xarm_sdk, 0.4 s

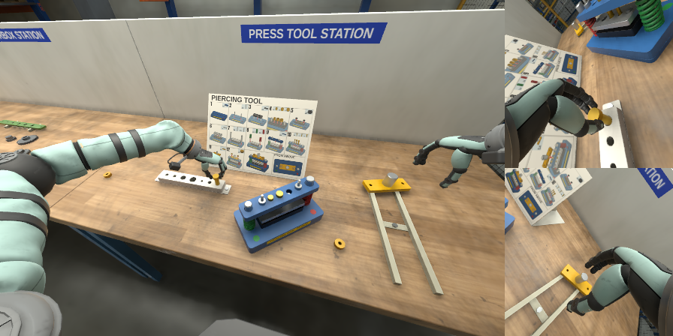R 523 -300 221, 0 0 -100, 97 26 0, 61, tips 12 3 104, 20 76 106, 5 76 106. L 536 267 71, 0 0 -100, -45 89 0, 19, tips 13 -23 105, 20 -54 105, 5 -54 105. Base. Camera 143 21 516, 70 20 -68, 24 -97 -3
right.set_servo_cartesian([523.1, -300.5, 220.7, 179.9, -0.2, 105.2])
right.set_gripper_position(639)
right.move_thumb(12.4, 2.9, 104.5)
right.move_index(20.1, 76.0, 105.7)
right.move_middle(4.9, 76.2, 105.7)
left.set_servo_cartesian([535.7, 267.0, 71.3, 180.0, 0.2, -153.2])
left.set_gripper_position(195)
left.move_thumb(12.8, -22.5, 104.6)
left.move_index(20.1, -53.7, 105.3)
left.move_middle(5.3, -53.6, 105.4)
base.move(0.0, 0.0, 0.0)

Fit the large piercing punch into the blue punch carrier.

right.set_servo_cartesian([523.2, -300.4, 220.7, 179.9, -0.2, 105.2])
right.set_gripper_position(638)
right.move_thumb(12.3, 2.4, 104.5)
right.move_index(20.2, 76.3, 105.8)
right.move_middle(4.9, 75.9, 105.7)
left.set_servo_cartesian([536.2, 267.0, 90.9, 180.0, 0.2, -153.2])
left.set_gripper_position(28)
left.move_thumb(13.6, -34.7, 100.8)
left.move_index(19.2, -46.7, 104.1)
left.move_middle(5.3, -47.7, 103.1)
base.move(-0.1, -0.1, 0.0)
